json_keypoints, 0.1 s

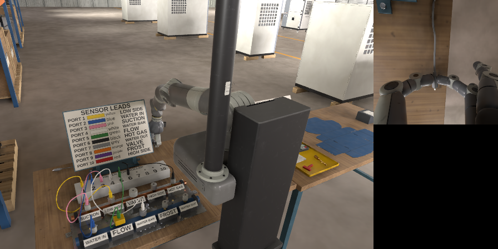R 799 -43 17, 7 8 -99, 99 -8 7, 5, tips 0 -17 157, 30 96 176, 0 11 159, -30 99 175. Base. Camera -537 540 898, 76 -47 -45, -51 -86 3
{"arm": {"points": [790.5, -53.3, 136.1, 787.1, -42.4, 16.0, 811.8, -44.3, 17.7], "thumb": [0.0, -16.8, 156.7], "index": [30.3, 96.1, 176.0], "middle": [0.0, 11.3, 159.1], "ring": [-30.3, 98.6, 175.2]}, "base": [0.0, 0.0, 0.000]}

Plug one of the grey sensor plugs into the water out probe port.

{"arm": {"points": [789.9, -54.6, 137.6, 788.9, -43.8, 17.6, 808.8, -45.4, 19.0], "thumb": [0.0, -2.9, 148.2], "index": [30.3, 95.3, 176.4], "middle": [0.0, -12.7, 143.6], "ring": [-30.3, 98.3, 175.4]}, "base": [0.2, 0.0, 0.000]}
